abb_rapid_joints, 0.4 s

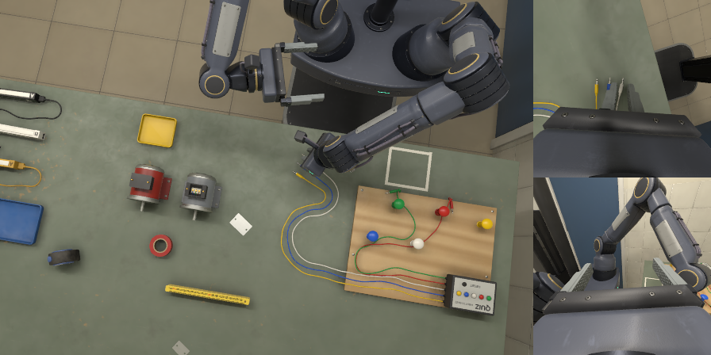R joints 26 9 5 113 47 107 47, 290 -160 1151, -30 95 -7, 95 30 5, 110. L joints -29 55 7 89 -6 44 107, 418 -124 872, -12 -29 -95, -93 38 0, 18. Torso joints 497. Base. Camera 674 -182 2056, -14 -4 -99, -21 98 -1
T_ROB_R: MoveAbsJ [26.3,8.8,5.1,112.8,46.8,107.3,47.0], vmax, fine, tool0;
T_ROB_R: g_MoveTo 110.0;
T_ROB_L: MoveAbsJ [-29.2,54.5,6.7,89.1,-5.7,44.0,106.8], vmax, fine, tool0;
T_ROB_L: g_MoveTo 18.3;
Set_torso [496.5];
Set_base [0.0,0.0,0.0];

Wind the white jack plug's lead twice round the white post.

T_ROB_L: MoveAbsJ [-29.4,54.7,6.4,89.1,-6.0,43.7,106.9], vmax, fine, tool0;
Set_base [-0.1,0.1,0.0];
